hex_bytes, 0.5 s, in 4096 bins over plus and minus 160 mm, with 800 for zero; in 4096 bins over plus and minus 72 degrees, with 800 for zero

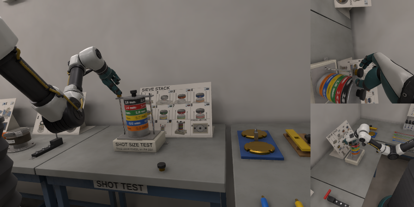R -193 90 981, 54 83 16, -28 0 96, 41, tips 15 19 124, 24 74 125, 6 74 125, -10 41 63, -22 40 57. Base. Camera 367, -2 17 99, 99 11 0

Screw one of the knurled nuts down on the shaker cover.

7F67E180055E80642793C8008008008008008008008008008017F881F80C7F9813800800800
